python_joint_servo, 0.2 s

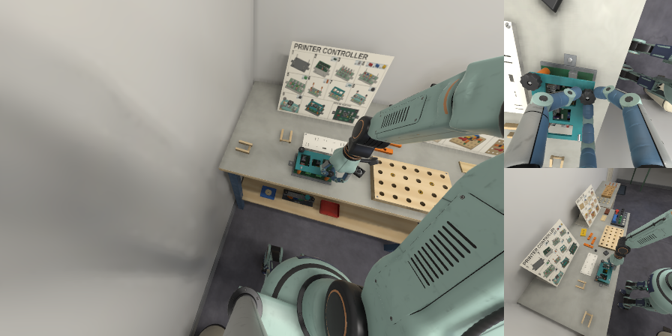R joints -1 20 123 1 30 -160, 387 6 72, 0 1 -100, -94 35 0, 21, tips 0 -20 146, 16 9 147, -15 9 146. Torso joints 288. Base. Camera 32 227 669, 44 13 -89, 28 -96 0
arm.servo_j([-0.011, 0.343, 2.147, 0.012, 0.530, -2.788])
arm.gripper.move(0.021)
arm.move_thumb(0.000, -0.020, 0.146)
arm.move_index(0.016, 0.009, 0.147)
arm.move_middle(-0.015, 0.009, 0.146)
torso.move(0.288)
base.move(0.000, 0.000, 0.000)

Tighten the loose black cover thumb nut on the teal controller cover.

arm.servo_j([-0.011, 0.343, 2.147, 0.012, 0.526, -2.281])
arm.gripper.move(0.006)
arm.move_thumb(0.000, -0.013, 0.144)
arm.move_index(0.005, 0.003, 0.142)
arm.move_middle(-0.008, 0.005, 0.142)
